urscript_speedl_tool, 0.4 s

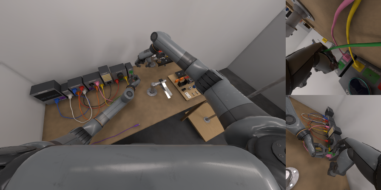R 1 485 547, -5 100 -2, -99 -5 12, 18, tips 17 22 108, 26 70 109, 6 43 75, -13 40 66. L -89 584 545, -38 -4 93, -88 -30 -37, 0, tips 20 -37 124, 24 -48 118, 6 -45 115, -12 -33 68. Base. Head 0 58. Camera 1485, 0 85 53, 100 0 0

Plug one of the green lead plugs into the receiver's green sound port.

speedl(in_tool([0.000, 0.000, 0.000, 0.00, 0.00, 0.00]), a=5) # right
rq_move(207) # right
set_thumb([0.000, 0.000, 0.000]) # right
set_index([0.000, 0.000, 0.000]) # right
set_middle([0.000, 0.000, 0.000]) # right
set_ring([0.000, 0.000, 0.000]) # right
speedl(in_tool([-0.010, 0.001, 0.010, 0.00, 0.00, 0.00]), a=5) # left
rq_move(255) # left
set_thumb([0.000, 0.000, 0.000]) # left
set_index([0.000, 0.000, 0.000]) # left
set_middle([0.000, 0.000, 0.000]) # left
set_ring([0.000, 0.000, 0.000]) # left
set_base([0.000, 0.000, 0.000])
set_head([0.00, 0.00])
